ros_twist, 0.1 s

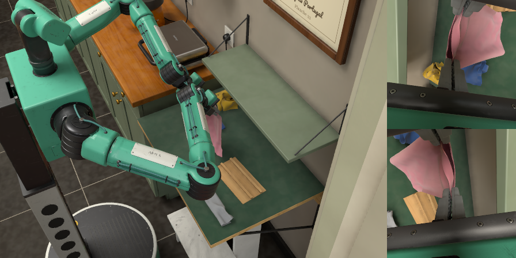R 612 -136 277, 59 15 -79, 80 0 60, 3. L 611 -48 278, 59 -15 -79, -80 0 -60, 2. Base. Camera 25 -1251 1504, 28 63 -72, 89 -45 -5

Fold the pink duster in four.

right_twist: {linear: {x: 0.034, y: 0.033, z: -0.015}, angular: {x: 0.00, y: 0.00, z: 0.00}}
right_gripper: {position: 0.000}
left_twist: {linear: {x: 0.036, y: 0.024, z: -0.021}, angular: {x: -0.04, y: -0.06, z: -0.08}}
left_gripper: {position: 0.000}
cmd_vel: {linear: {x: 0.000, y: 0.000}, angular: {z: 0.00}}
